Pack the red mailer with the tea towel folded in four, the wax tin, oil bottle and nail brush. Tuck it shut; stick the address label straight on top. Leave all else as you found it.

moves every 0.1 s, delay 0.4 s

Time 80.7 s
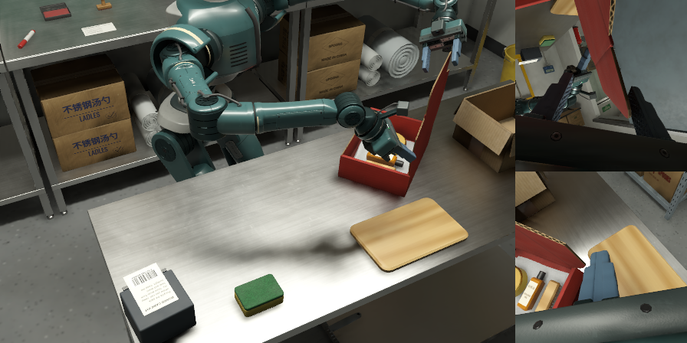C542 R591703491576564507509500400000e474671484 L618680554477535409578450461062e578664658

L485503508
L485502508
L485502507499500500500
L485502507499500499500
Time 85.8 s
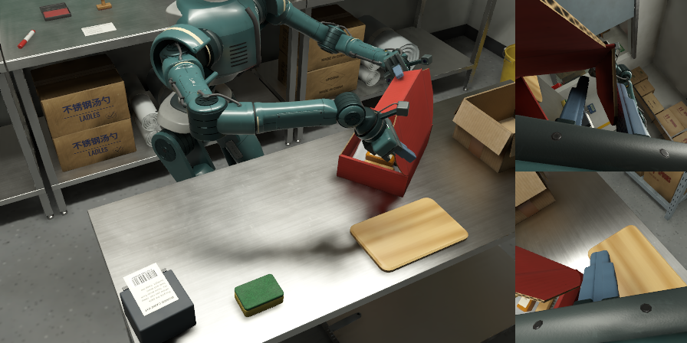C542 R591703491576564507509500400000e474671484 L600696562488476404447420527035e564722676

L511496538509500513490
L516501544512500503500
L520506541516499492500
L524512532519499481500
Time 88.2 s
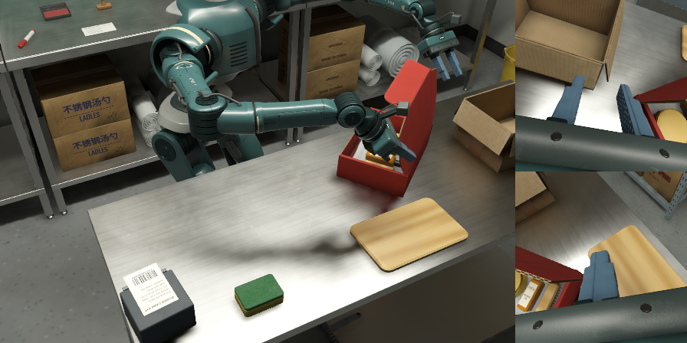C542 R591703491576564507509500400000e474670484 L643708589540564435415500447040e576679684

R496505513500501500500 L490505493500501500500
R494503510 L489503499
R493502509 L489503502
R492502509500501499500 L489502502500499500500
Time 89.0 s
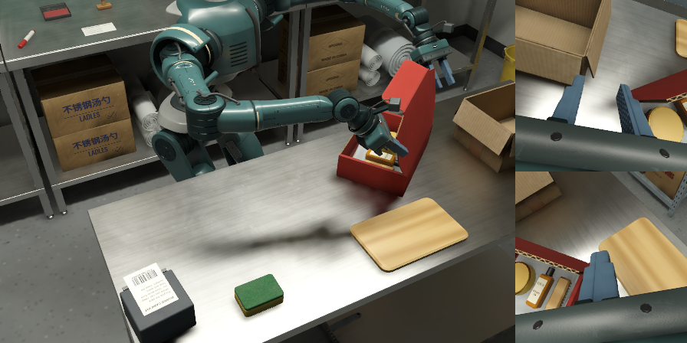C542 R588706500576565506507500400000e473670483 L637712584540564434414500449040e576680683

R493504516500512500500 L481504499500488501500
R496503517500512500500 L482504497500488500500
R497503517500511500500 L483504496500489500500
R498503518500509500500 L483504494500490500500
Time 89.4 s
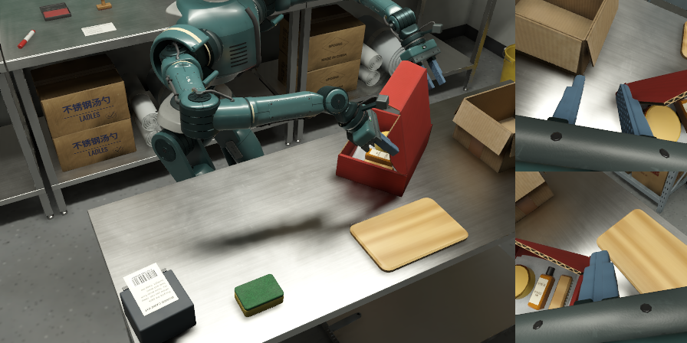C542 R583708503577564496494500400000e470669483 L631714587548564440422501438039e574679687

R500503519500506500500 L483503491500494500500
R501503519 L485503489501499500500
R503503518500497501500 L489503487504509498500
R504503515500491502500 L492502485507519496500
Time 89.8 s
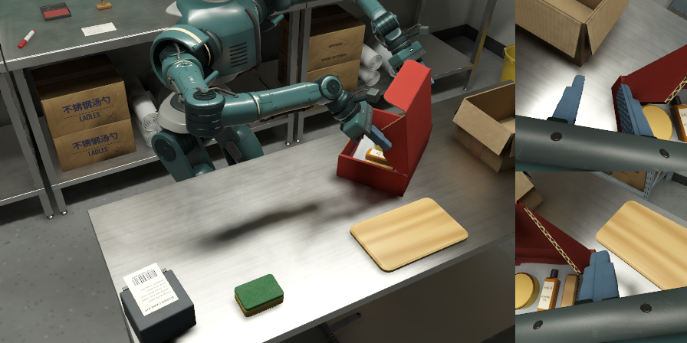C542 R580709509575564483478500402000e472668484 L624715586557564449433500426040e574679687

R504502510501487502500e498497500 L498500487510526494500e501490497
R503502505501486503500 L501498490511529494500
R502501502500486503500 L503498491511531494500
R502501502500486503500 L502498490511531494500
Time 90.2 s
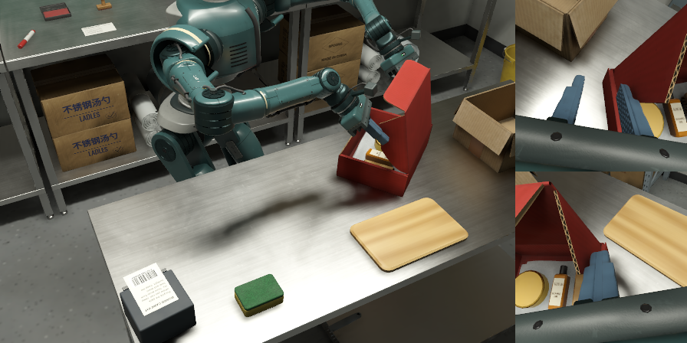C542 R580710517574565483478500403000e477668485 L619716581555565448429504429040e575679684

R502501502500486503500 L502498491511531493500
R502501502500485503500 L501498491510531493500
R502501501500485503500 L500499491510531493500
R502501501500485503500 L499499491511531493500
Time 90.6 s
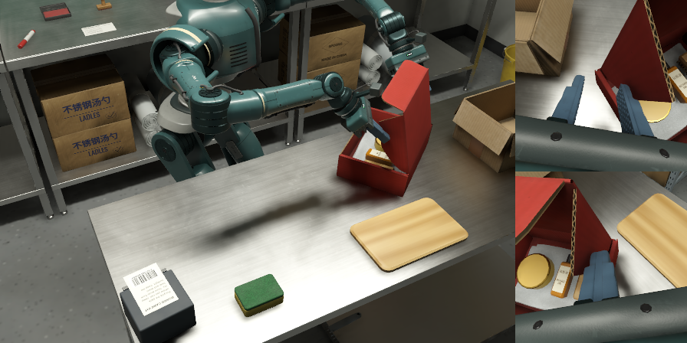C542 R581711519574568498497499400000e475667485 L619715577537570439408519466040e576675683

R501501501500486503500 L498500491511531494500
R501501502500486503500 L498500492511531494500
R500502502500485503500 L497501493511530493500
R499503502499485503500 L495501494510529492500
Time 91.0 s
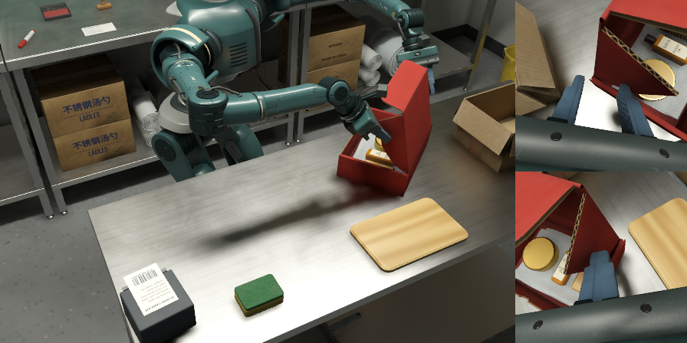C542 R582710519570570512518499402000e474668484 L620714574516577438406530513040e578675676

R495507504499487503500 L492504497507525491500
R491510507498490504500 L489506500502520490500
R488513508498493504500e500500500 L487509504498513490500
R487514508498494504500 L487510505494508490500
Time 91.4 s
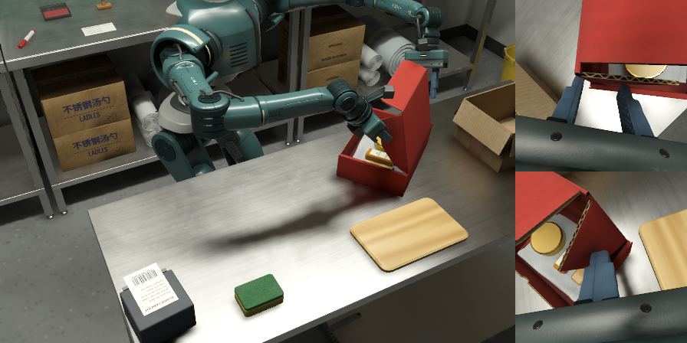C542 R582711519563573526538500407000e475670484 L619714571499586449424533556040e579675663

R487515507498494504500 L487512505492505489500e498508530
R489517507498494504500 L488513505491503488500e496506532
R490518506497494505500 L489514504490503488500
R491519505497494505500 L490515504490503488500
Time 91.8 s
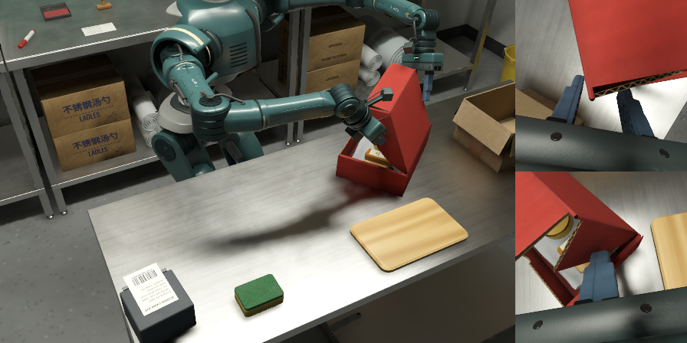C542 R578715521556576532550500413000e475671484 L615716571499587450446541573041e579675662

R493516504498495504500 L492513503492502489500
R495513503498496503500 L493512503494502491500
R495504498 L495509502496501494500
R494493494 L497507501498501497500
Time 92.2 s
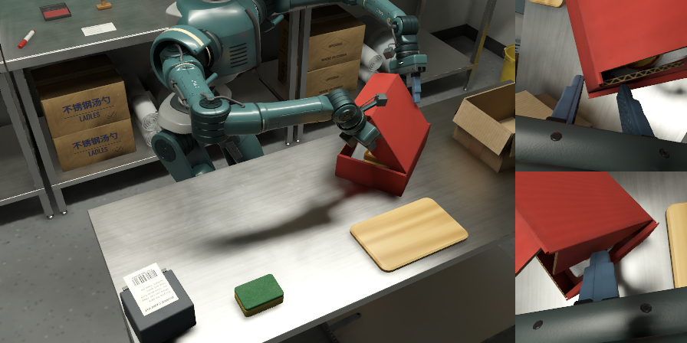C542 R574721523548581534557500418000e475673484 L611720573511578438459560568041e578678675

R491480492 L497506501500500498500
R488471494 L498507501500500498500
R483463501 L498507502499500497500
R481459511501502500500 L498508502499500497500
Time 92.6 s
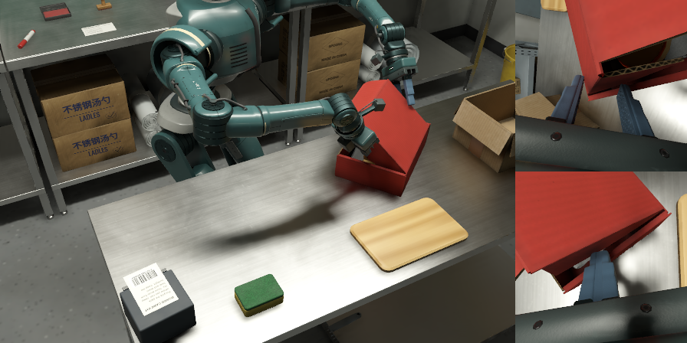C542 R571725523544583534561500421000e476674484 L609724574520570431469571563041e576682683

R484463525501506499500e489480500 L498507502499500497500
R490473537500511498500 L499507502499500497500
R497486545500515498500 L499506501499500498500
R502496549501517498500 L499506501499499499500
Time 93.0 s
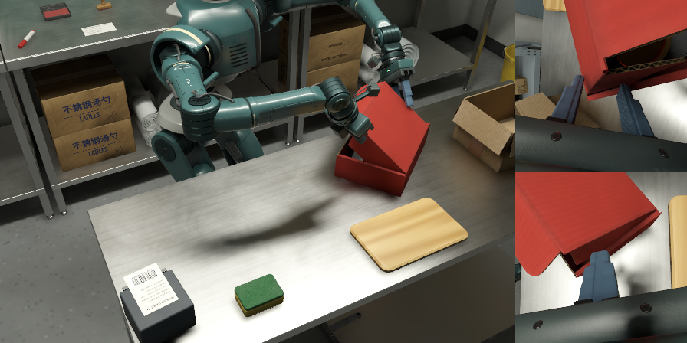C542 R565712523544583534561500421000e470670483 L608725574522568430472573562041e575683684

R504500550502518497500 L499504501500499499500
R505501551502517497500e533478519
R508503550502515497500e539479525
R512507549501511498500e544485529
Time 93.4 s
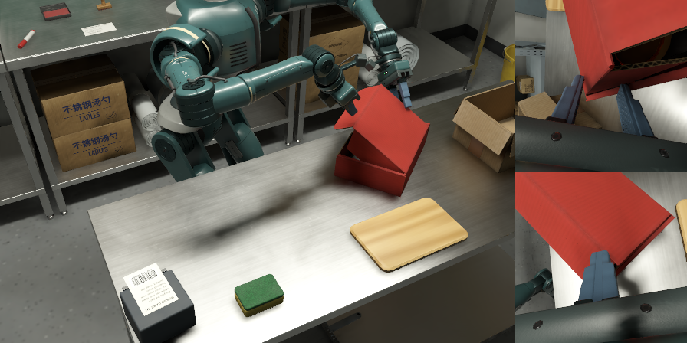C542 R562702542553581525544499410000e472660485 L608727574525565428475576560041e575684686

R516511545501507499500e544493530
R518513539e538499527
R514511528e527502521
R509507517e516502513
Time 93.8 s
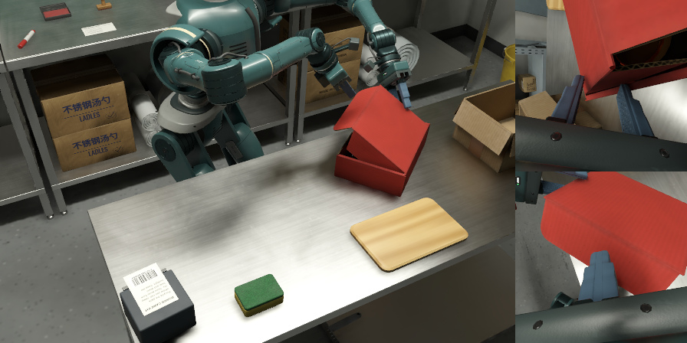C542 R564703560559579515526499403000e483653492 L608727575526564428476576560041e575684686

R504503507
R501501502
hold
hold
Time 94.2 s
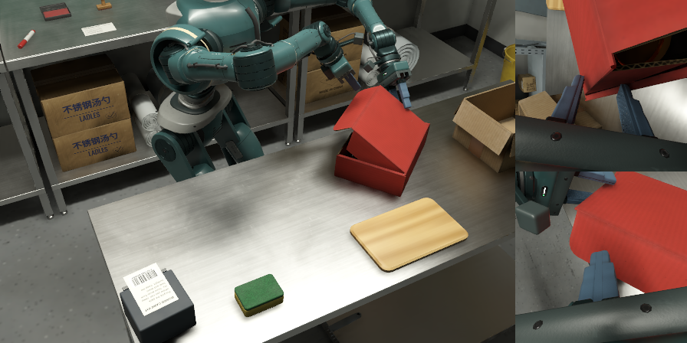C542 R570708575560579513522500402000e499652503 L608727575526564428476576560041e575684686

L500503500
L500505500
L500507500
L500507500
L500505500
L499506500
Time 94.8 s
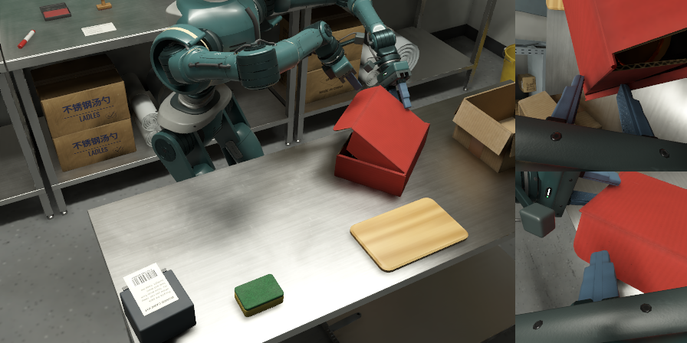C542 R570709576560579513522500402000e500652505 L608727575526564428476576560041e575684686

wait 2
R500507499
R500514499 L500507500
R500520498500499500500 L500508500
R500523497
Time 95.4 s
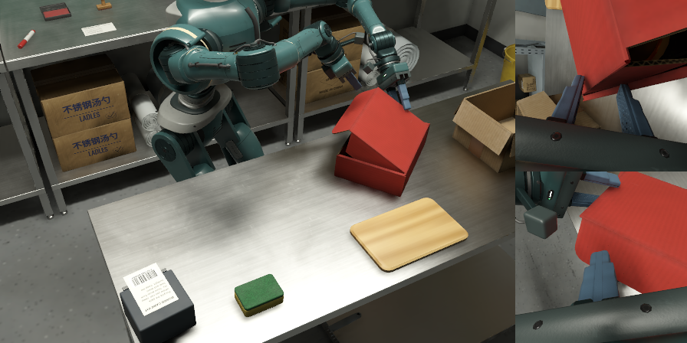C542 R570709576560579513522500402000e500652505 L608728575526564428476577560040e575685686

R501523495
R503519493 L499508500
R506515492 L499509500
R509512490e500506498
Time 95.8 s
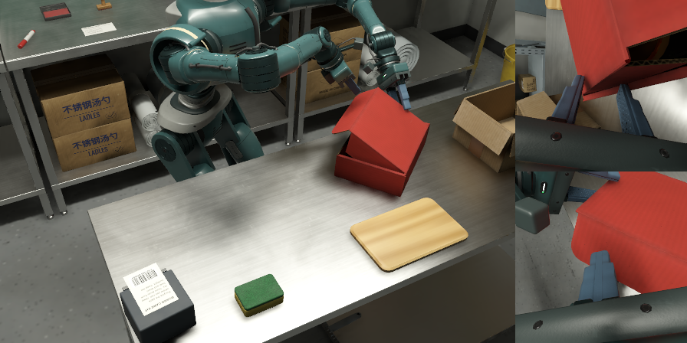C542 R570713576560579514522500403000e501655504 L608728575526564428476577559040e574685686

R511511491e501503500
R512509491
R510510493
R507511495 L501509500
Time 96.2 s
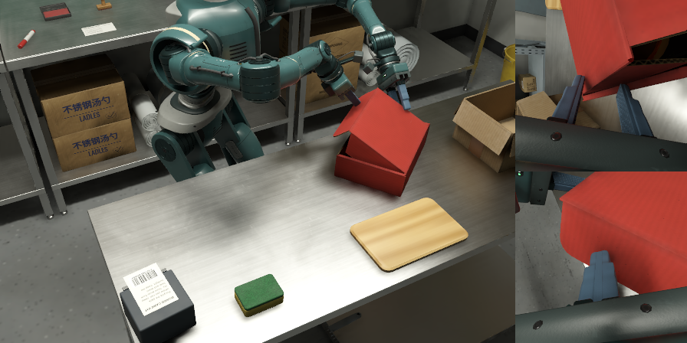C542 R571721573560579514523500403000e502660503 L608728575526564428476577559040e574685686

R505511496
R502512498 L501509501
R501512499
R500512499
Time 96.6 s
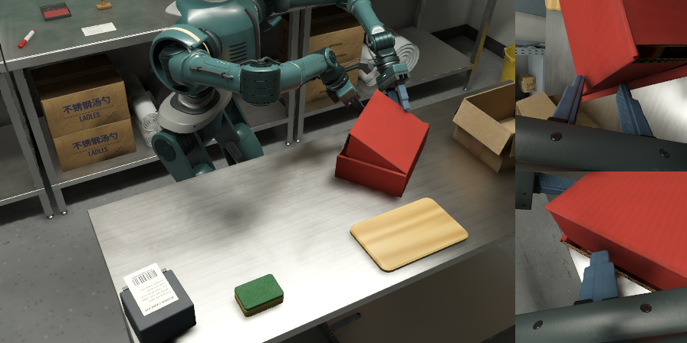C542 R575725571560579515523500403000e502663502 L608729575526564428476577559039e575685686

R500511499 L501510501
R500509499
R501505499
hold
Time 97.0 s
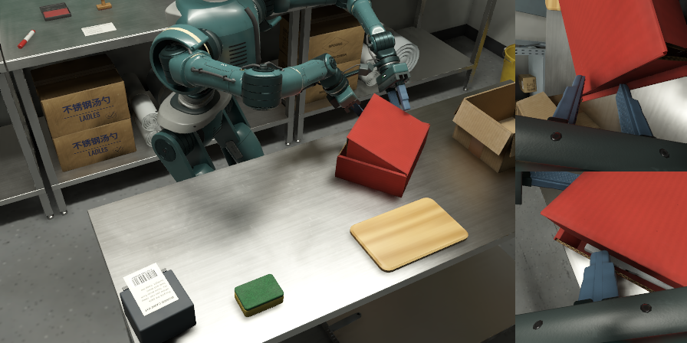C542 R575729571560579515523500403000e503665502 L608729574526564427476577559039e575685686

hold
R497500501
R491498502
R486491497
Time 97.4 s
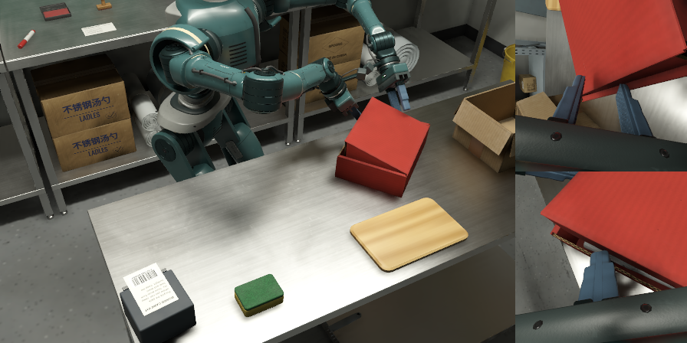C542 R574732571560579515523500403000e503667502 L608729574526564427476577559039e574685686

R481484490500501500536e483487488 L501508501
R477479475501503499500e469483479 L502503503
R474477462503505498500 L503495504
R474477451506509496500 L503486505501496504500
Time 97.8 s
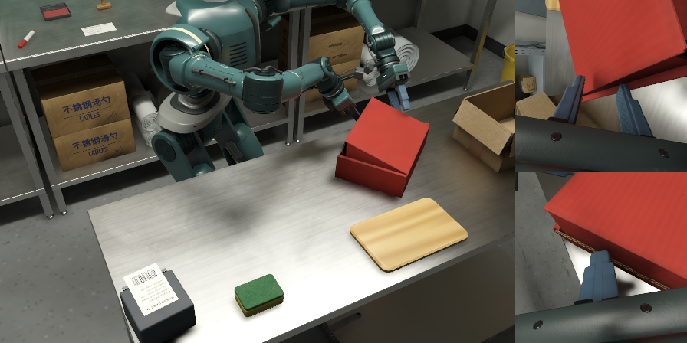C542 R572732572560579514523500403000e503666502 L608729574526564427476577559039e575685686

R475480446507513494500e435507467 L502476504500491507500
R475483443508515494500e430509473 L500473501500485513500
R475484442508515494500e426512479 L499473498499480518460
R475484442508515493500e425515487 L495478495498477521500
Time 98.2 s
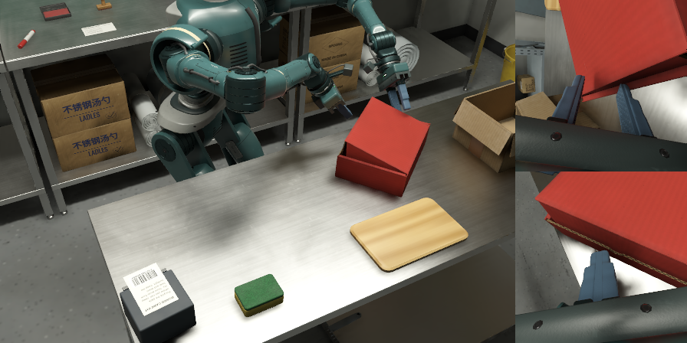C542 R563723562562577513519502402000e490661493 L608728575525565428475576560040e574685686

R475485442509515493500 L490483493499476521500
R474489441510517493500 L483490489499476521500
R473492440510519492500 L479496485498476521500
R473496440511520491500 L476500484498476522500
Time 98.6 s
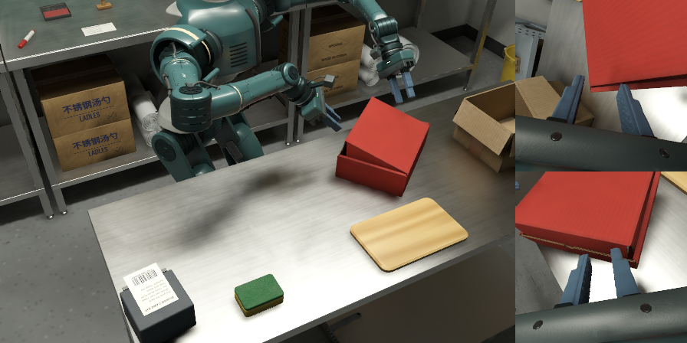C542 R552715539571570509500513401029e461665481 L608717576527569433451570552039e575680685

R473499440511520491500 L475500484499476522500
R471501439512521491500 L474500484499476521500e504494476
R469501440512522491500e456519524 L474500484498476521500e503492477
R465501444512522490500e461520527 L474500484498476522500e502495478
